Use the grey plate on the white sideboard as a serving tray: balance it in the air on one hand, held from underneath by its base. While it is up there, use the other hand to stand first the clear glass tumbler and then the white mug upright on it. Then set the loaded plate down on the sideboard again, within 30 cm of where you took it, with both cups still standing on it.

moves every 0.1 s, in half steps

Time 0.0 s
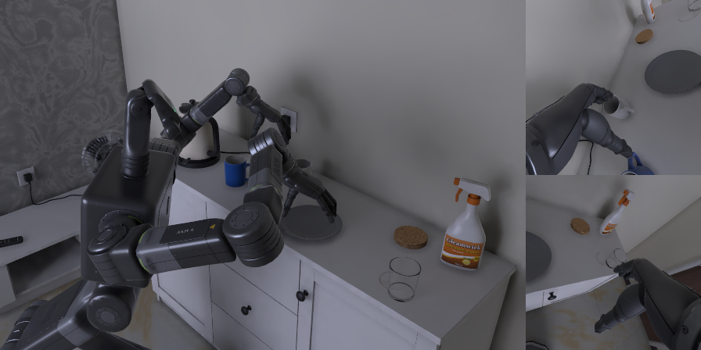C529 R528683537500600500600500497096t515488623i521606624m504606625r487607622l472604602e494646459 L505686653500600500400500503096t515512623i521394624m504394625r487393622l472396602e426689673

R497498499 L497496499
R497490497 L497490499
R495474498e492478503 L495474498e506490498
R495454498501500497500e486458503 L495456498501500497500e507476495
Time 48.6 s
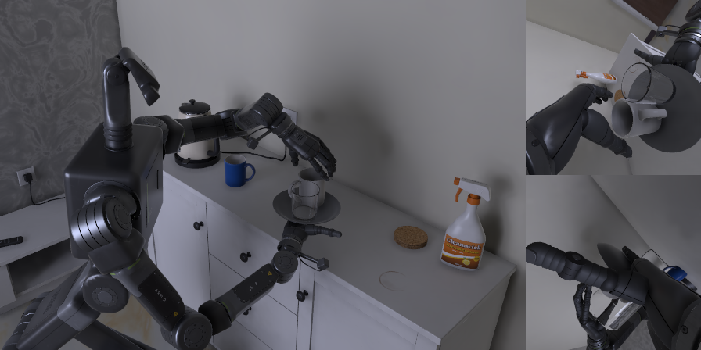C529 R533692571516415550532552579096t622501532i534648590m505657597r477648593l451624582e455728479 L533678588532588535426500568096t515512623i521394624m504394625r487393622l472396602e474670651

R500506451502482499500 L449498423500514500500
R501506442502480499500 L439512411500518500500
R500506441502478499500 L437516408500518500500
R500510441503478501500 L435518406501518502500
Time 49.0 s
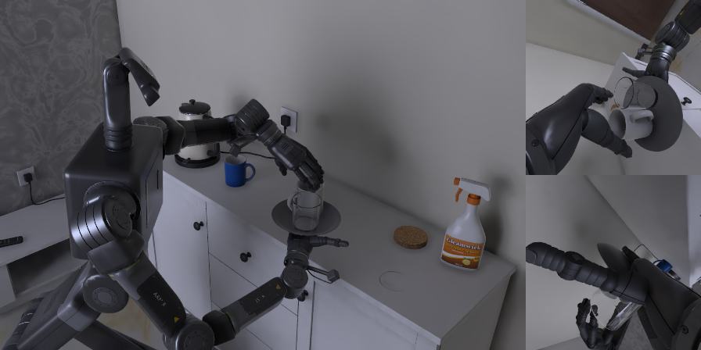C529 R533695560509415552521553582096t622501532i534648590m505657597r477648593l451624582e457725471 L523680571535588531434500576096t515512623i521394624m504394625r487393622l472396602e481672643

R499512443503478501500 L438520410501518502500e538506446
R499514445504480499500 L442530415498520501500
R500520447504482499500 L448546421498518501500
R498530454502484499500 L456566431499518503500
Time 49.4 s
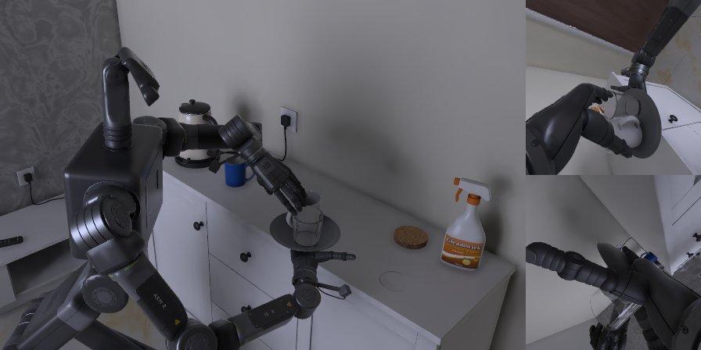C529 R533700549501415553509552585096t622501532i534648590m505657597r477648593l451624582e459723465 L511687553539589526445500583096t515512623i521394624m504394625r487393622l472396602e487675632

R499536456502484499500 L463580439499518503500
R499542460502484499500 L465590443498520501500
R497542461503486501500 L467592444498518501500
R495540463503486501500 L469590448500518500500
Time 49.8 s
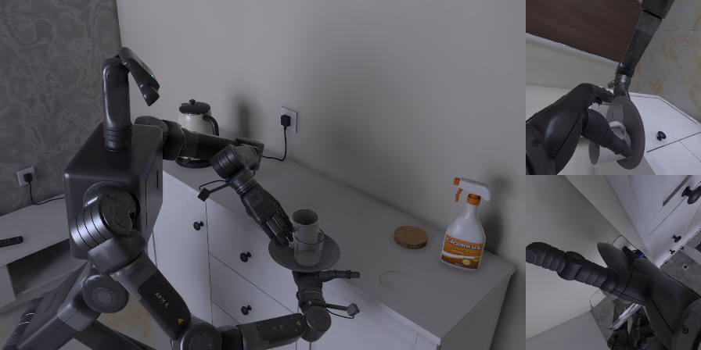C529 R533709540495415553499553585096t622501532i534648590m505657597r477648593l451624582e462721464 L505705541540589520456500590096t515512623i521394624m504394625r488393622l472396602e486687626

R495538463502486499500 L469588449500518500500
R498530471502488499500 L474572458498514501500
R498516482503492501500 L484548472498510501500
R497506491503496501500 L490524484
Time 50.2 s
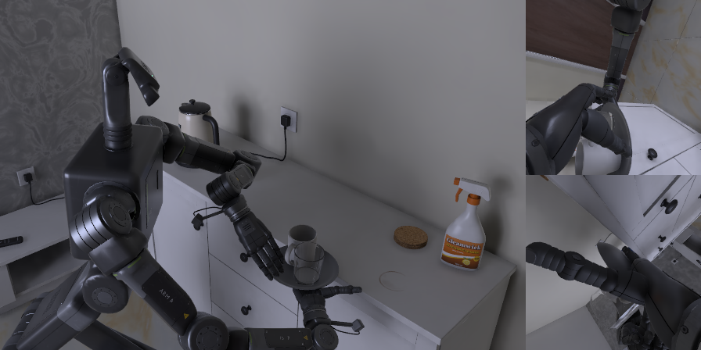C529 R532717534491415552492553585096t622501532i534648590m505657597r477648593l451624582e466718466 L500720532542589516465500594096t515512623i521394624m504394625r488393622l472396602e483696622

hold
hold
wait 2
R498492501503500501500
R499492503 L499498503
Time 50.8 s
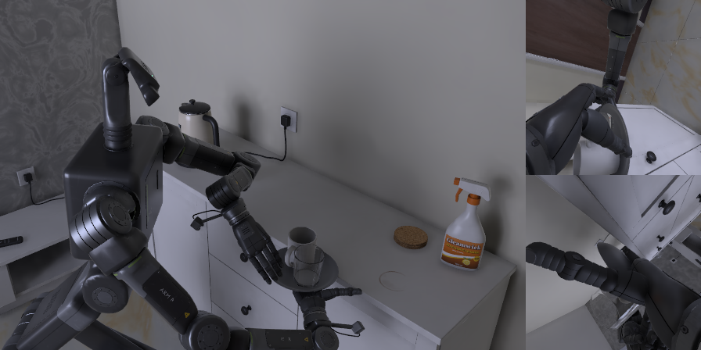C529 R532718533491415552492552585096t622501532i534648590m505657597r477648593l451624582e466718467 L500721531542589515466500594096t515512623i521394624m504394625r488393622l472396602e483697621

R499494504
R499494504
L498498501
hold
hold
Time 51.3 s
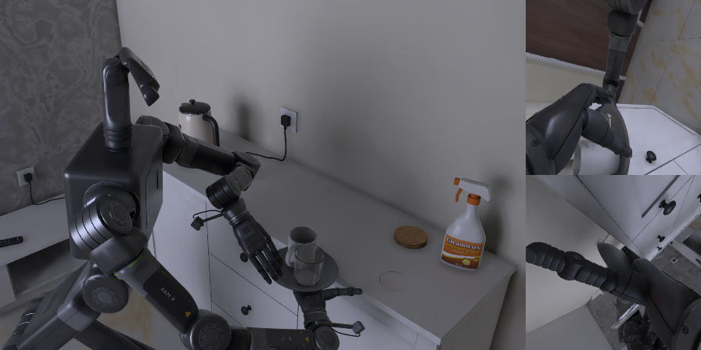C529 R532718534491415551492552585096t622501532i534648590m505657597r477648593l451624582e467718467 L500721532542589515466500594096t515512623i521394624m504394625r488393622l472396602e483697622

hold
R498492501 Li499500500m500511500r500503501
Li497500500m500539491r500523499l501512505
Li495500500m501557468r501558481l504543504
Li495500500m502546453r502559455l507562480
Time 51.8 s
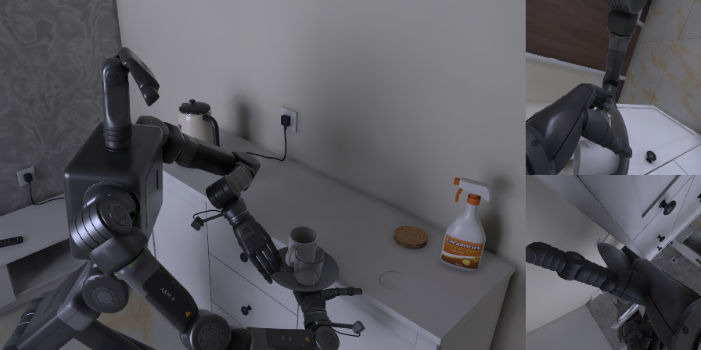C529 R532718533491415551492552585096t622501532i534648590m505657597r477648593l451624582e467718467 L500721532542589515466500594082t515512623i518395624m505435614r487425619l473415609e483697622

Lm502521462r503536450l506547455
Lm501505482r501510470l502519459
Lm500501494r501501490l500501480
Lr500500498l500499493
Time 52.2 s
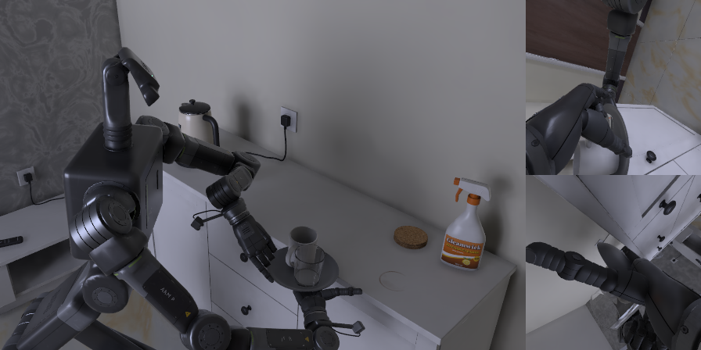C529 R532718533491415551492552585096t622501532i534648590m505657597r477648593l451624582e467718467 L500721532542589515466500594071t515512623i515395624m506457576r490461571l478461564e483697622

Lr500499495l501500496
Lr500499496
hold
hold
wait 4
